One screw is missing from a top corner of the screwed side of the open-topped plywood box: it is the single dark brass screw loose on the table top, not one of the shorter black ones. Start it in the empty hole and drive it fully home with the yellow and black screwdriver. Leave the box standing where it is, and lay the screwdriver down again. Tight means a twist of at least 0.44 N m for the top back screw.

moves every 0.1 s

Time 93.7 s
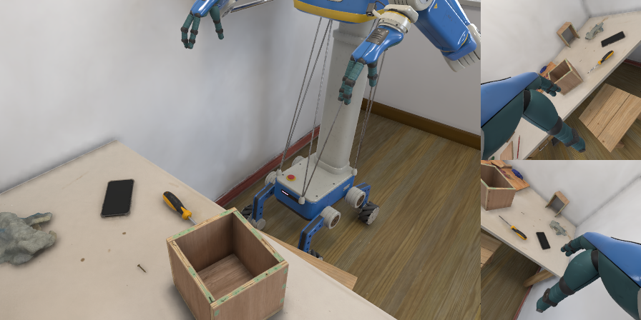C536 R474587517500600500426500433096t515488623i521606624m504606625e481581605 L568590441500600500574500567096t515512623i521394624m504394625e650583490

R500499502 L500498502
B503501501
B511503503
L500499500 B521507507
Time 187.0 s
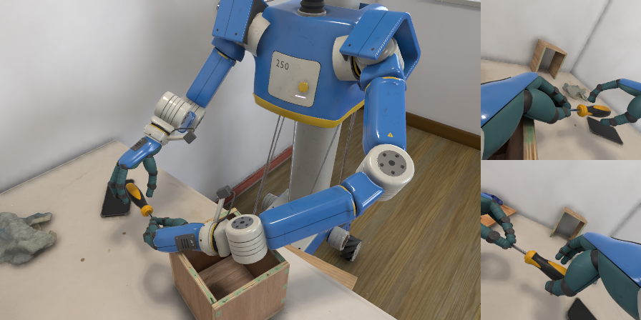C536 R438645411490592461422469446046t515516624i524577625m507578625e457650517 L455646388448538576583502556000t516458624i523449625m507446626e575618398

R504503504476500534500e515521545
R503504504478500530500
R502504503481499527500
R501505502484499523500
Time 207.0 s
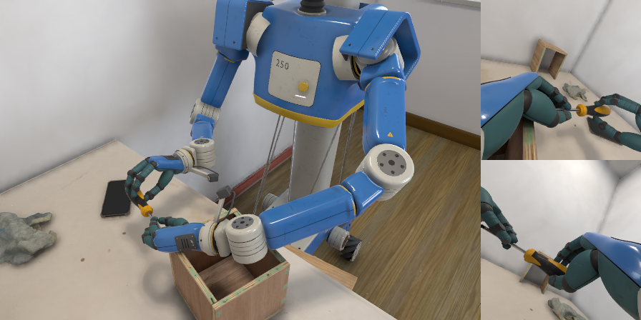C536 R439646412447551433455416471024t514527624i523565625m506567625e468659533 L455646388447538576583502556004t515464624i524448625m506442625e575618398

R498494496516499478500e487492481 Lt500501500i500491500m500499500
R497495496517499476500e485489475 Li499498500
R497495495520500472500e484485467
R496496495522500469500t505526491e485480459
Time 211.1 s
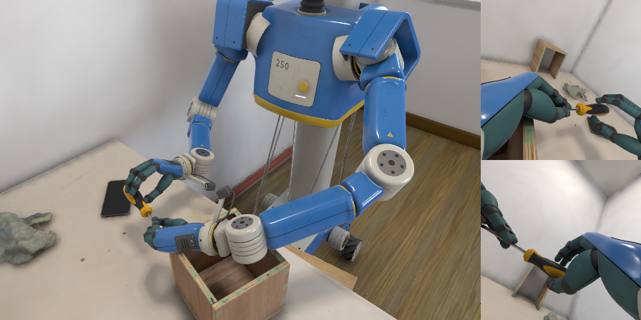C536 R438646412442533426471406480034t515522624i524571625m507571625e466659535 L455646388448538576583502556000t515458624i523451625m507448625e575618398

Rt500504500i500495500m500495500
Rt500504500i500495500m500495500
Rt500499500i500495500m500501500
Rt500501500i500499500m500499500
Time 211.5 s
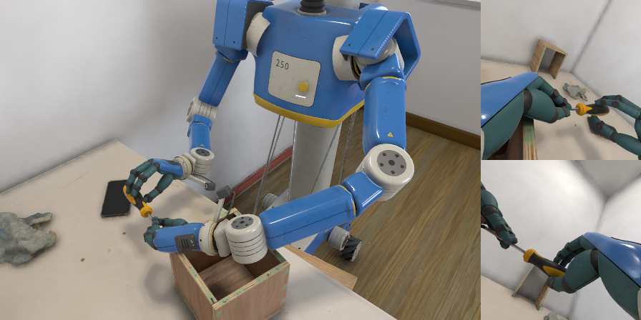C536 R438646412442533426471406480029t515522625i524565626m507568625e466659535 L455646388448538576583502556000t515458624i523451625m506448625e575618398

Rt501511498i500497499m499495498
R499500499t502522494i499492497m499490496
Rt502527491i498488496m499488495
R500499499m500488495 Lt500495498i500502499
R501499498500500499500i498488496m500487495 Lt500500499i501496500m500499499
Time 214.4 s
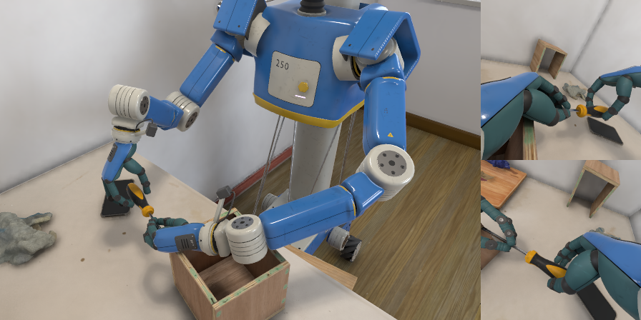C536 R438645410533594491419522446036t514520625i523570625m507572625e454638499 L455646388447538576583502556000t515460623i523449624m506447626e575618398

R505500504476500534500t501496500
R505501504476500534500t501500500m500501500
R504502505476500534500
R504503505477500533500i501501500
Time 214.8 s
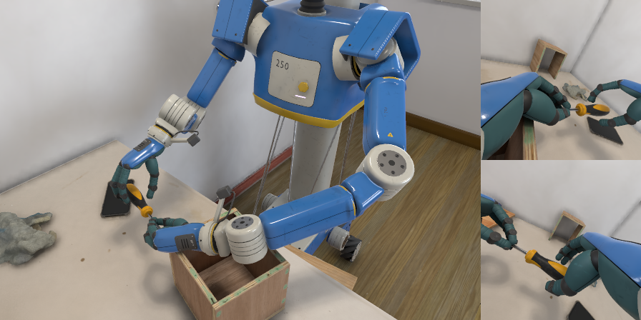C536 R439645411486590458423464448045t515516624i523576625m507577625e458651518 L455646388448538576583502556000t515458623i523449624m506448625e575618398

R503504504478500531500e514518540
R502504503481500528500e514514532
R501505503483500525500e515512524
R501505502485500522500e515510517
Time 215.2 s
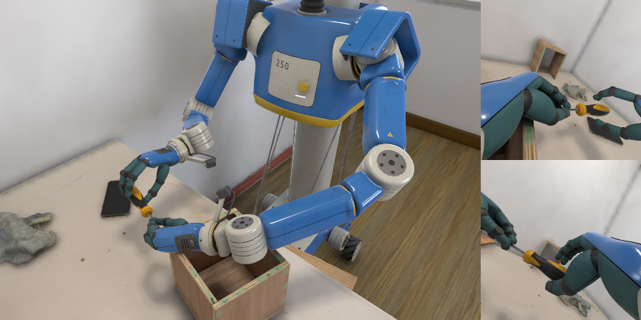C536 R439645412455562436446424464045t515516625i524577625m507577625e464657532 L455646388448538576583502556000t515458623i523449624m506448625e575618398

R501505501486500521500e512507511
R501505500486500520500e507503506
R501504500489500515500
R501502500494500508500
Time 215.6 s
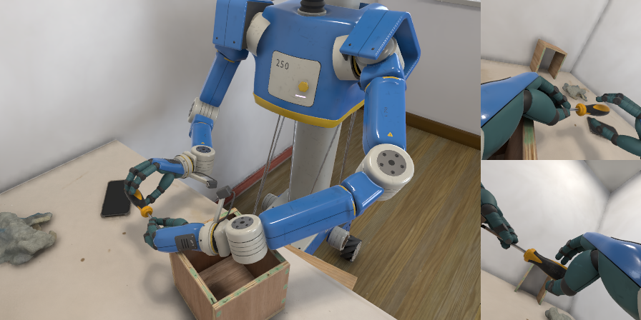C536 R439647412442535427469407480045t515516625i524577625m507577625e467659535 L455646388448538576583502556000t515458623i523449624m506448625e575618398

R499499500
hold
hold
hold
hold
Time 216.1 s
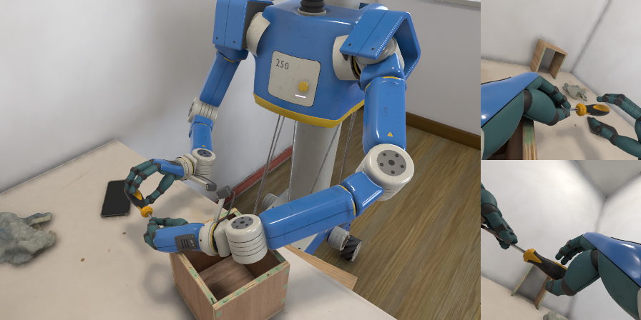C536 R439646412441533426471406482045t515516625i524577625m507577625e467659535 L455646388448538576583502556000t515458623i523449624m506448625e575618398

R499500499500499501500t500503500m500499500
Rt501510499i499496500m500496499
R499499499t500505500i500496500m500495500
Rt500504500i500496500m500496500
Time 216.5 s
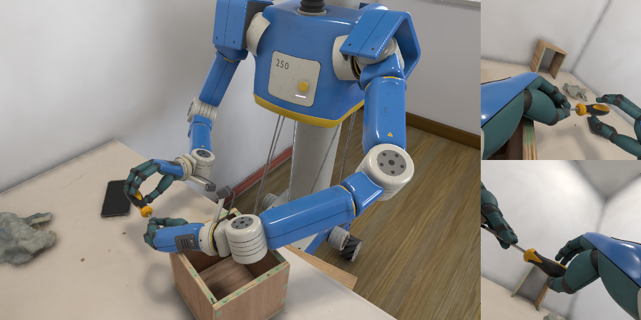C536 R439646412441532426472406481035t515523624i524573625m507573625e466659535 L455646388447538576583502556000t515458623i523449624m506448625e575618398

Rt500503500i500496500m500496500
R500500500t500504500i500496500m500495500
Rt500499500i500496500
Ri500496500m500496500
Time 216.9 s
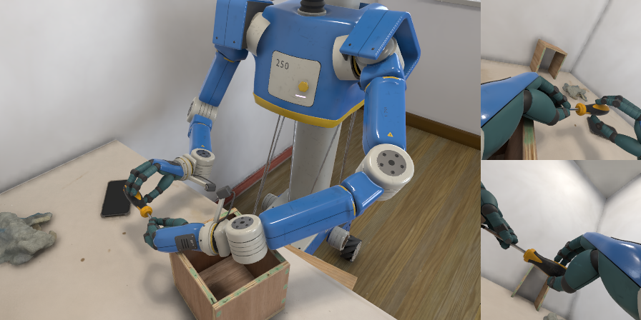C536 R439646412441532426472406481030t515523625i524569625m507568625e466659535 L455646388447538576583502556000t515458623i523449624m506448625e575618398

Ri500496500m500501500
Ri500496500
Ri500496500
Rt500506499i500499500m500497499
Rt501517496i499495498m499492497
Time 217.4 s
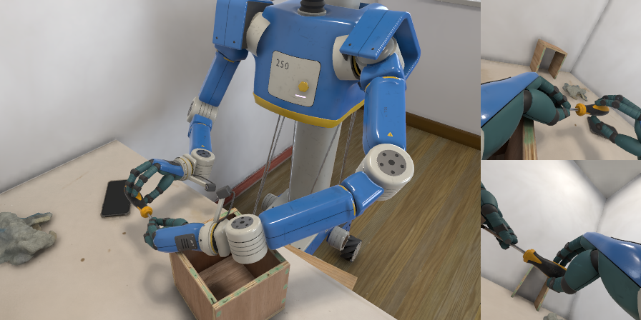C536 R439646412441532426472406481029t515522624i524565625m507569625e466659535 L455646388448538576583502556000t515458623i523449624m506448625e575618398

Rt502524494i498491497m499489497
Ri498489497m499490497
Rt502522494i498488497m500489497
R500499498501499499500t502522493i499487496m500488496 Lt500499500i500499500m500501499
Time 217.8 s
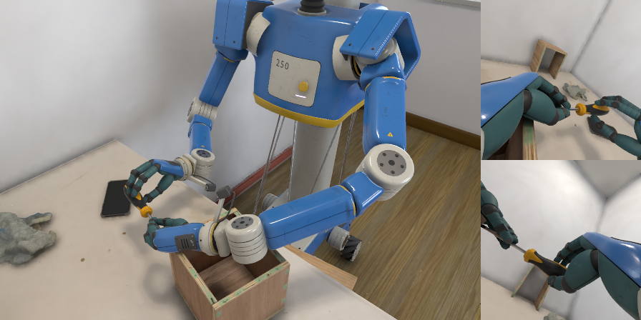C536 R439646412441533426472406481025t515526624i523565625m506567625e466659535 L455646388447538576583502556000t515458623i523449624m506448625e575618398

R501499497502500497500t502523493 Lt500504501i500495501m501496500
R501497497506500492500 Lt500507501i501493501m501494500
R501496497510500486500t503525492 Lt500507501i500493501m501494500
R501495497513500482500i498488496 Lm500496500
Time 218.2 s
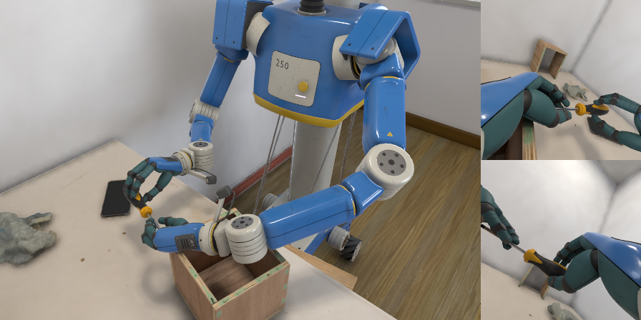C536 R438646411446547430459413472025t515525624i524564625m507566625e468659534 L455646388447538576583502556008t515465624i524441625m507441625e575618398

R501495497514500480500e493496487 Li500499500
R500494497516500479500e486492482 Lm500499500
R499494496518500476500e484488474 Lm500501500
R498495496520500472500e485485466 Lm500501500
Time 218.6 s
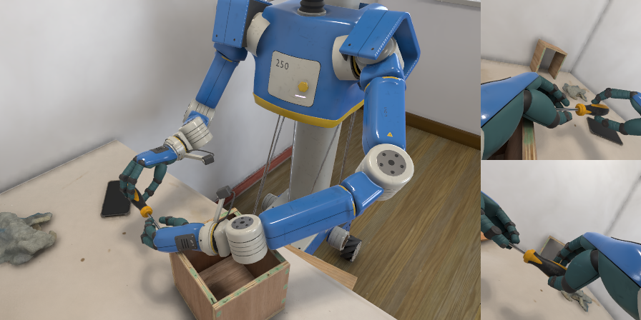C536 R438645411465576445435438456025t514525624i524564625m507566625e464657528 L455646388447538576583502556010t515466624i524441625m507441625e575618398

R498496495522500468500e485481458
R497496495524500466500e486476451
R497497494525500465500e488472448
R497498495525500464500
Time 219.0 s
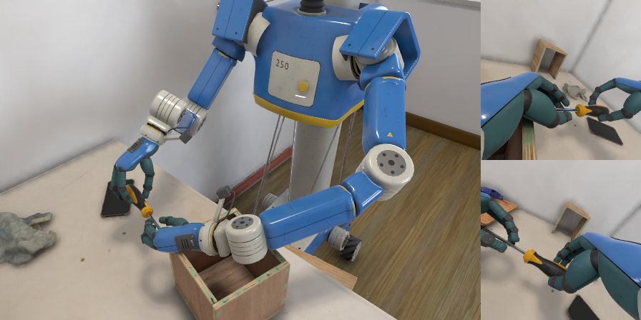C536 R438646411506596474417490445025t514525624i524564625m507566625e459648510 L455646388447538576583502556010t515466624i524441625m507441625e575618398

R497499495525500464500 Lt500495500i500505500m500505500
R497500494524500464500e488458455
R497501495524500464500e483453462 Lt500495500i500506500m500506500
R498501495523501466500e487452465 Lt500495500i500505500m500501500
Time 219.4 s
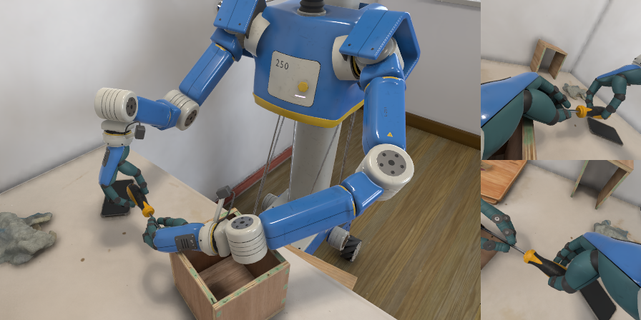C536 R438646411553585505427549452025t514525624i524564625m507566625e454632493 L455646388447538576583502556000t515461625i524446626m507446626e575618398

R499501496520501470500 Lt500499500i500502500m500501500
R501500497513500480500 Lt500496498i499501499m500503498
R502499498504500493500t504520495i499491498m499491497 Lt500493497i499501498m500504498
R503497499493500510500t501507499i500497499m500497499
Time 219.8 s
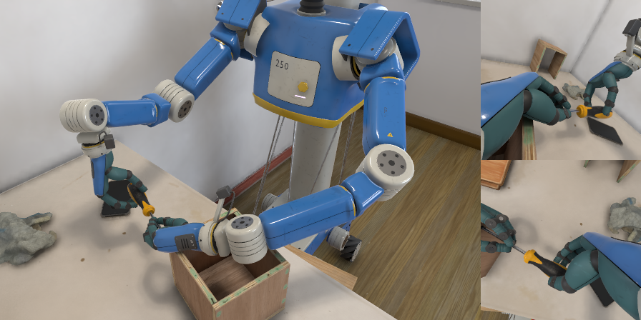C536 R438646410569570516439569460025t514525624i524564625m506566625e452620484 L455646388447538576583502556000t516461624i523449624m507447625e575618398

R504496500484500524500t500499500i500501500m500501500 Lt500492498i500502500m499504499
R505496501478499531500t500497500i500503500m500503500 Lt500493498
R506497502477499533500t500495500i500505500m500505500
R506499503476499535500t501491500i500511500m500510500 Li499502499
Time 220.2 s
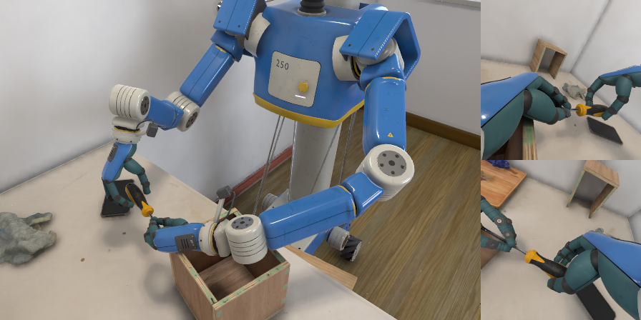C536 R438645410532594491419522446034t513521625i524569625m506571625e454636496 L455646388448538576583502556000t516459624i524449625m506448625e575618398

R506499504476499535500t501494500m500510500
R505501505475499534500t501497500i500506500m500505500
R505502505475499534500t501500500
R504503505476500533500m500499500e511524548
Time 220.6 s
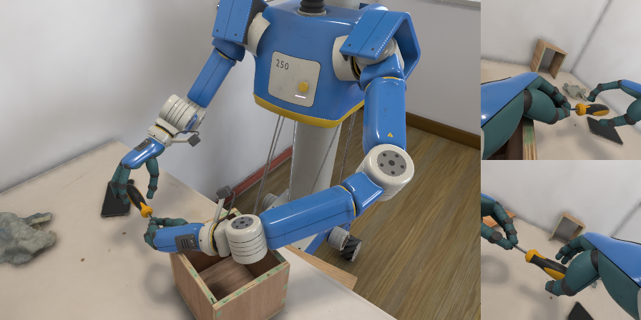C536 R439645411485589458424463447046t515516625i524577625m506578625e457650516 L455646388448538576583502556000t515458624i523449625m506448625e575618398

R503503504477500532500m500499500e512519543
R502504504479500529500e515517535
R502505504482500527500e518515528
R502505502484500524500e517512520
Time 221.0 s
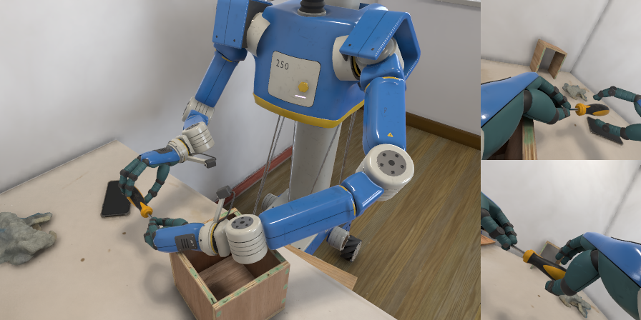C536 R439645412455562436447423464046t515516625i524577625m506577625e463657531 L455646388448538576583502556000t515458624i523449625m506448625e575618398

R501505501485500521500e514508513
R500505500486500520500e510505508
R500504500487500519500e504502504
R501503500492500512500
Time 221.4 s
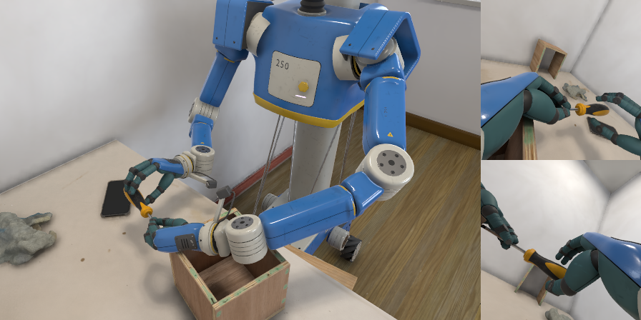C536 R439646412442535427470407480046t515516625i524577625m506577625e467659535 L455646388448538576583502556000t515458624i523449625m506448625e575618398

R500501500496500505500
hold
hold
hold
R499498499501499500500t500505500i500495500m500496500
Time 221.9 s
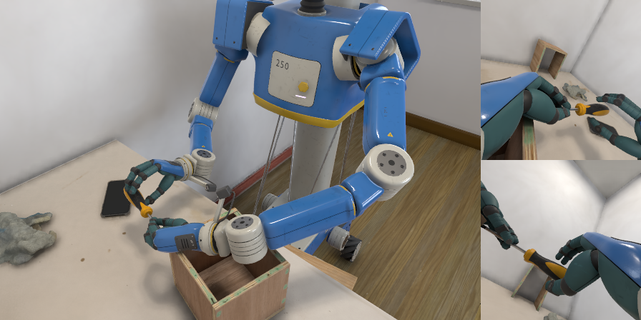C536 R439646412441532426472406482046t515516625i524577625m506577625e467659535 L455646388448538576583502556000t515458624i523449625m506448625e575618398

R498498499
Rt500505500i500495500m500496500
Rt500505500i500496500m500496500
R500499500t500505500i500496500m500496500
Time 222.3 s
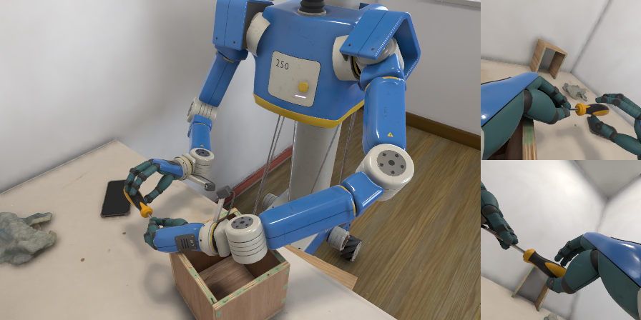C536 R439646411442533426472406480035t515522625i524571625m506572625e466659535 L455646388448538576583502556000t515458624i523449625m506448625e575618398

Rt500505499i500496500m500496500
Rt500499499i500496500m500496500
Rt500498500i500496500m500496500
Ri500496500m500496500
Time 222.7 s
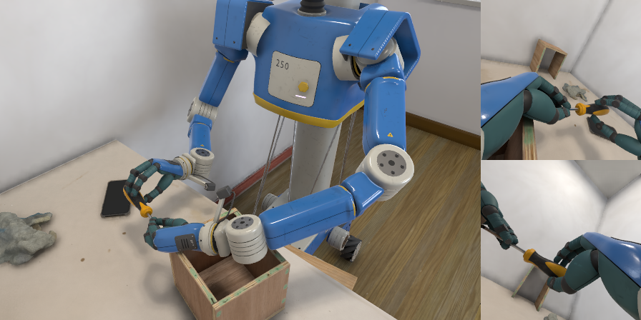C536 R439646411442533426472406480029t515523624i524566625m506567625e466659535 L455646388447538576583502556000t515458624i523449625m506448625e575618398

Ri500496500m500495500
Ri500496500m500501500
Ri500495500
Rt501507499i499499499m500497499
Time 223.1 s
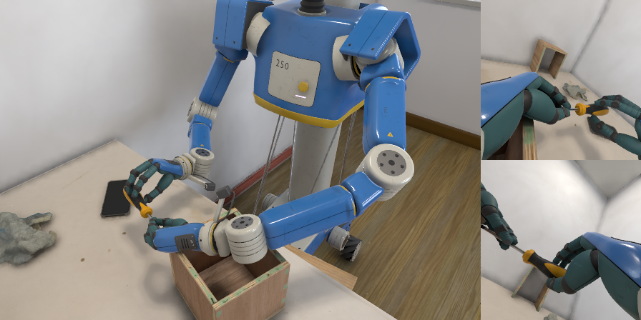C536 R439646411442533426472406481028t515521625i524562626m506566625e466659535 L455646388448538576583502556000t515458624i523449625m506448625e575618398

Rt501517496i498494498m500491498
Rt502526493i498490496m499488496
R500500499t502527492i498487496m499488495
R501499498501500499500m499487495 Lt500498499i500500499m500501499
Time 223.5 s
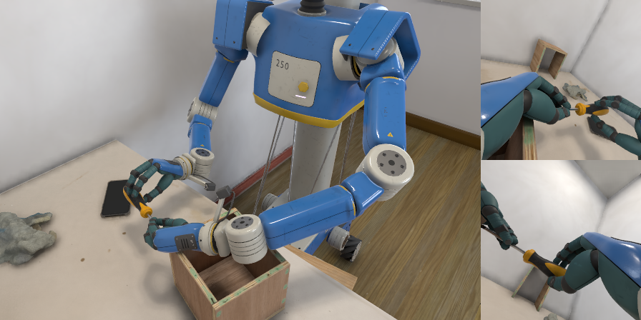C536 R439646411442533426472406480024t515525624i524562625m506564625e466659535 L455646388447538576583502556000t515458624i523449625m506448626e575618398

R501499497502500497500i498487496 Lt500503500i500496500m501496499
R501497497506500492500t503526492 Lt500507501i501493501m501494500
R501496497510501486500 Lt500508501i501493501m500494500
R501495498512501482500e500499491 Lt500505501i500494501m500496500
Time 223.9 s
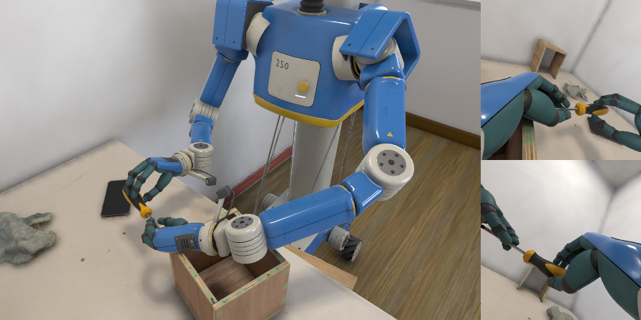C536 R439646411445545429462411474023t514524624i523561625m506563625e468660534 L455646388447538576583502556006t515464624i524443625m507442625e575618398

R500495497514500480500 Lt500502500i500498500
R499495497516500478500 Lm500499500
R499495497518500475500 Lm500501500
R499495496520501471500
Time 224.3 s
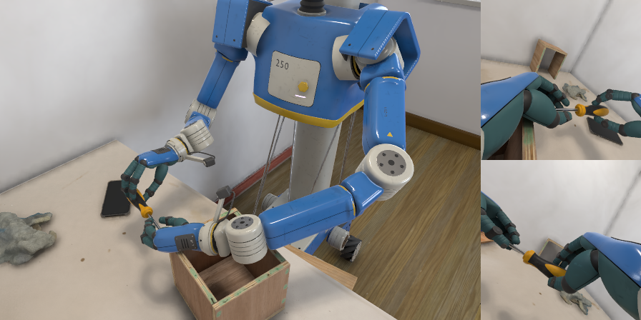C536 R438645411462572442438434458023t514524625i523561625m506563625e465657527 L455646388447538576583502556010t515466624i524441625m506440625e575618398

R498496495523500468500e483480457
R497497494524500466500e483474451
R496497494525500465500
R497498495525500464500
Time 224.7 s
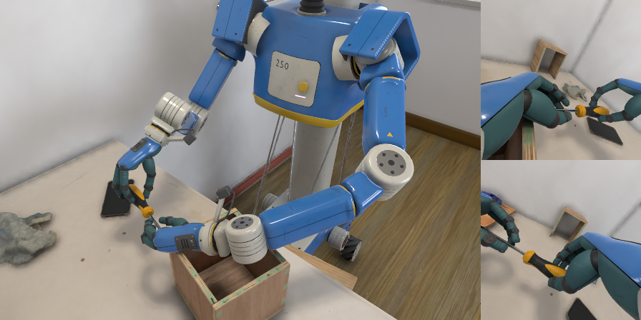C536 R438645410501595470418484445023t513524625i523561625m506563625e459648509 L455646388447538576583502556010t515465624i524441625m506441625e575618398

R497498495525500464500 Lt500495500i500505500m500505500
R497500495524500464500e485457458
R497501495524500465500t505528491e483453463 Lt500495500i500506500m500505500
R497501495522501467500e487453465 Lt500495500i500506500m500505500
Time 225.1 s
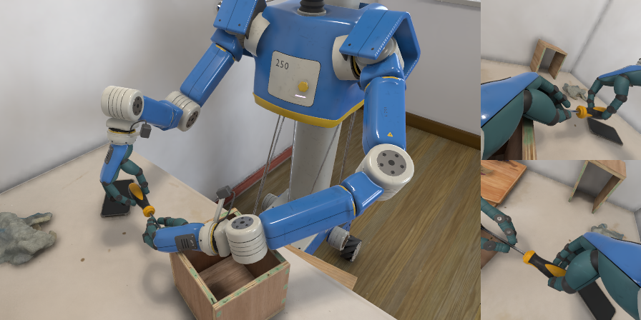C536 R438646410549587503425543450023t513524625i523561625m506563625e454632492 L455646388447538576583502556001t515462625i524446626m506446626e575618398

R499501496520501470500 Lt500497499i499501499m500501499
R501500497513500480500 Lt500494497i499501498m500502498
R502499498504500494500t504521494i499491497m500491496
R503498499493500510500t501507499i500497499m500497499 Lt500491497i500503499m500503499
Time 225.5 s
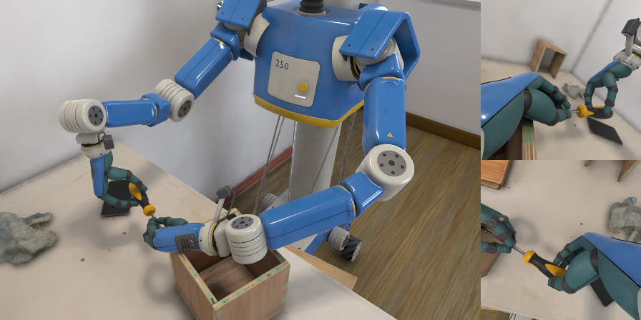C536 R438645410570569517440570461023t514524625i523561625m506563625e452620484 L455646388447538576583502556000t516461624i523448624m506448624e575618398

R504497500484500523500t500499500i500501500m500501500 Li500503500
R506496501478499531500t500497500i500503500m500503500 Lt500492498
R506497502476499534500t500495500i500505500m500505500 Li499501500
R506498503476499534500t501490500i500515500m500513500
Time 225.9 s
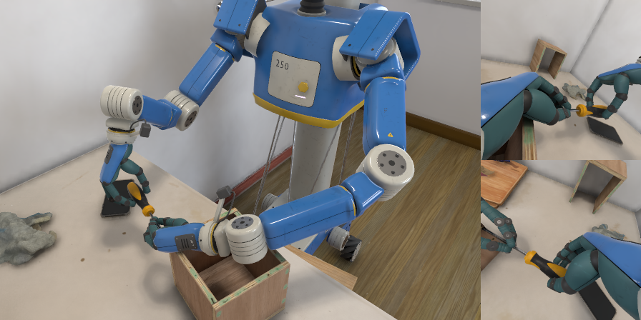C536 R438645410538592495421530447030t513521625i524565625m506567625e454636496 L455646388448538576583502556000t516459624i524450625m507447625e575618398

R506499504476499534500t501494500i500516500m500510500
R505500505476499534500t501498500i500510500
R504502505476500534500i500501500
R504503505476500533500t501502500m501500500
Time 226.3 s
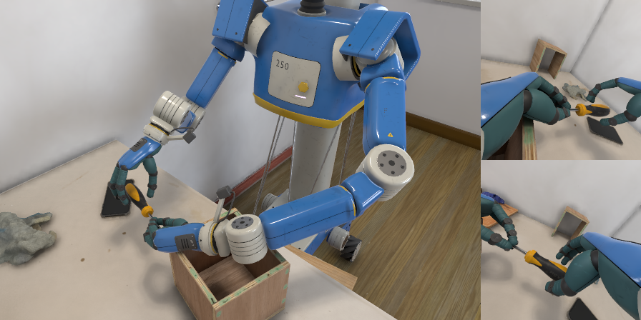C536 R439645410492592463421471446048t514515625i524579626m506577625e457649515 L455646388448538576583502556000t516459624i523449625m507447625e575618398

R504504505477500533500e514521545
R503504504479500530500e514516537
R501505503481500527500
R501505502484500523500
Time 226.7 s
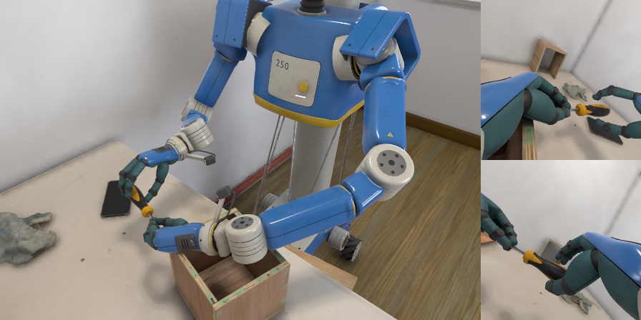C536 R439645411457565438444427462045t515517625i524577626m507577625e463657531 L455646388448538576583502556000t516459624i523449625m507447625e575618398

R501505501485500521500
R500505500486500520500e509505509
R501505500487499519500
R500502500492500512500
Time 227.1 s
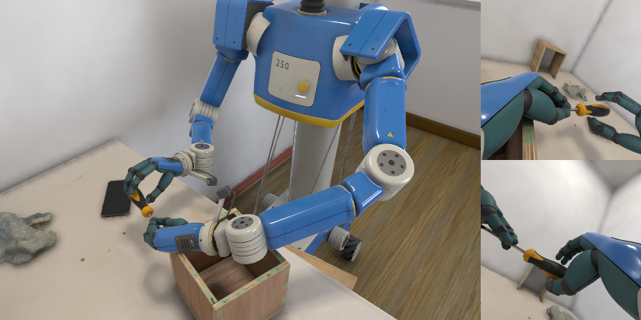C536 R439646411443538427467408478045t515517625i524577626m507577625e468659535 L455646388448538576583502556000t516459624i523449625m507447625e575618398

R500501500497500505500
hold
hold
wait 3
R499498500
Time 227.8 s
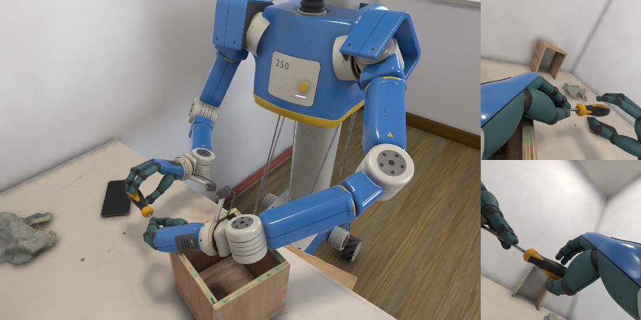C536 R439646412441533426472406481045t515517625i524577626m507577625e467659535 L455646388448538576583502556000t516459624i523449625m507447625e575618398

hold
hold
hold
R501500500t500503500i500498500m500499500
R501501500500501500500t501510498i500495499m500496499
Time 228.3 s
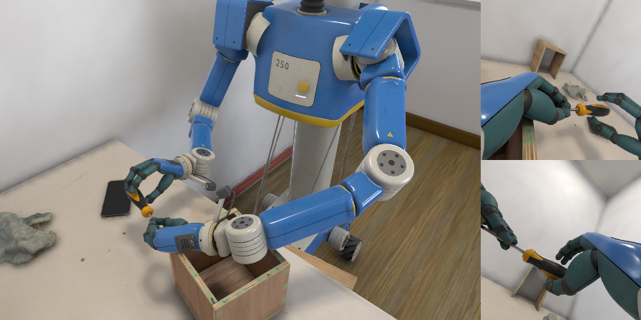C536 R439646412441533426472406481044t515517625i524577626m507577625e467659535 L455646388448538576583502556000t516459624i523449625m507447625e575618398

R501501500t500505500i500495500m500495500
Rt500504500i500495500m500496500
Rt500497500i500496500m500496500
Rt500497500i500495500m500496500
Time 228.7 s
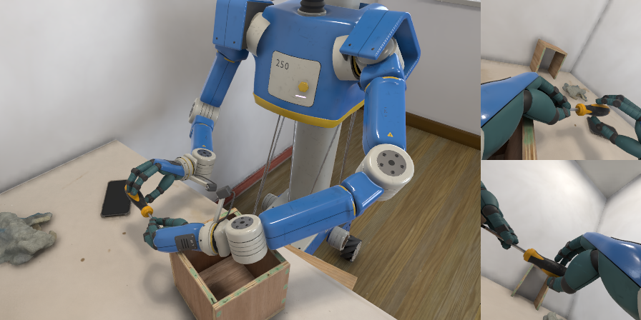C536 R439646412441533427471406481033t515523624i524570625m507571625e468659535 L455646388447538576583502556000t516459624i523449625m507447625e575618398

Ri500495500m500496500
Ri500496500m500496500
Ri500495500m500496500
Ri500495500m500496500
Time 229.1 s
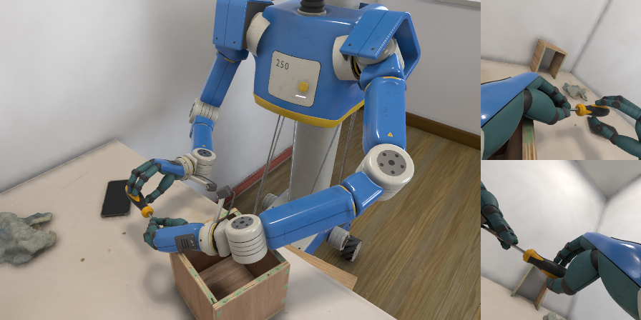C536 R439646412441533427471406481031t515520624i524565625m507567625e468659535 L455646388448538576583502556000t516459624i523449625m507447625e575618398

Ri500501500m500495500
Rt500508499i500497499m500498499
Rt501518496i499492497m499494497
Rt502527493i498488496m499490495
Ri498488496m499489495
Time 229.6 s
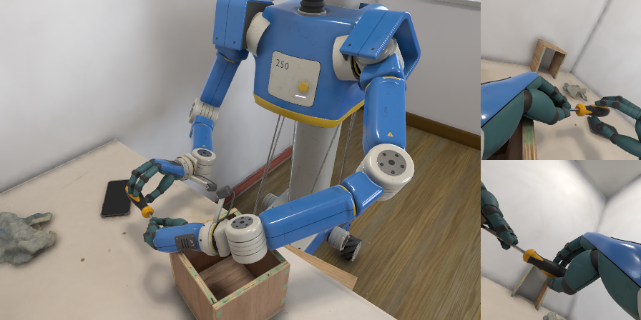C536 R439646412441533427471406481026t515523624i524564625m506565625e468659535 L455646388448538576583502556000t516459624i523449625m507447625e575618398

Rt502525493i498487496m499488495
R501499498500500499500 Lt500497499i500499500m500501499
R502499497502500497500 Lt500503500i501495500m500497499
R501498497506500492500 Lt500506501i501492501m500494500
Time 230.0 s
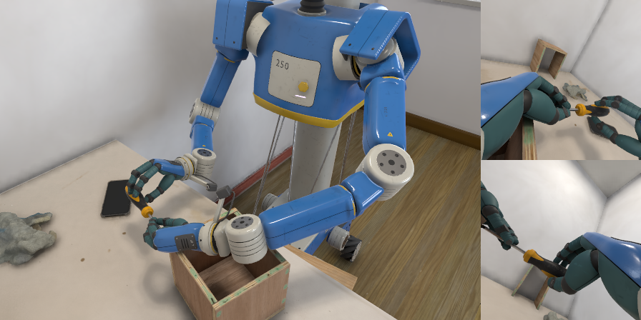C536 R439646411441535427470407480026t514523624i523563625m506565625e468660534 L455646388448538576583502556000t515459624i523448625m507446625e575618398

R500496497510500486500 Lt500507501
R500495497512500482500e501500491 Lm500496500
R500495497514500480500e493496487 Lt500502500m500499500
R499495497515500478500e488492481
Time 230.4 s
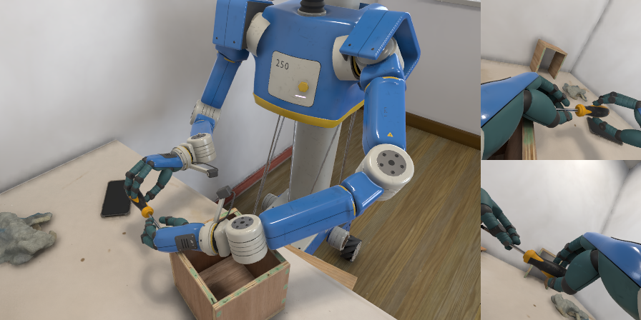C536 R439646411451558435450420467026t514523624i523562625m506564624e469659532 L455646388447538576583502556010t515466625i524441626m507440625e575618398

R498495496517500475500e486489475
R497495496520500472500t504526492e484485466
R497495495522499468500e484481458
R497497495523499466500e486476452
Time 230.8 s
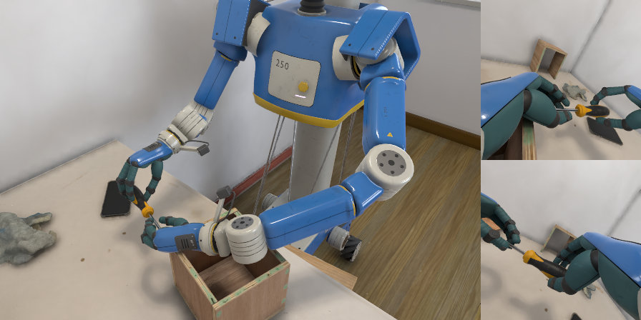C536 R438645411479587454425456450026t513523624i523562625m506564624e463654519 L455646388447538576583502556010t515466624i524441626m507441625e575618398

R496498495524500465500
R496498494525500465500
R496499494525500464500e486461451 Lt500494500i500506500m500505500
R497501495524500464500e484457457
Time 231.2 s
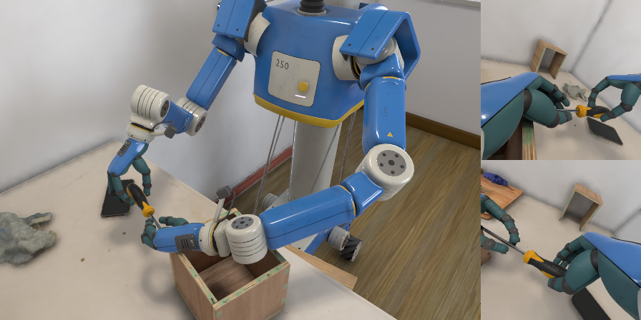C536 R438646410525596486418514445025t513523624i523562625m506564624e458641500 L455646388447538576583502556007t515464625i524442626m507442625e575618398

R497501495524500465500e481453463 Lt500494500i500507499m500505500
R497502495523501466500t506526492e484451466 Lt500498500m500505500
R498502496520501470500 Lt500496498i499502499m500501499
R500501497513501481500 Lt500492497i499502499m499501498
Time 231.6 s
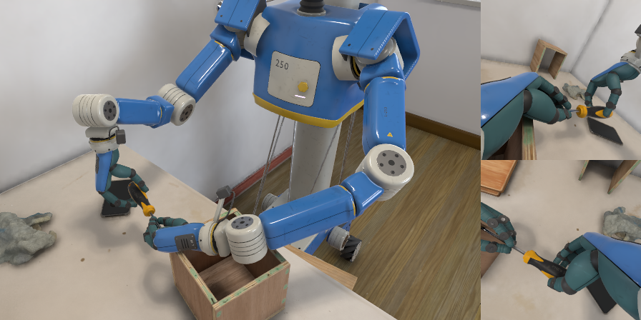C536 R438646410566574514437565458025t514523624i523562625m506564624e452623486 L455646388447538576583502556000t516462625i524449625m507447625e575618398

R502500498504500494500t504520495i499491497m500491497
R503498499493500511500t501507499i500497499m500497499 Li499503500m500502500
R504498500484500524500t500499500i500501500m500501500 Lm500502500
R505497501479500531500t500497500i500503500m500503500
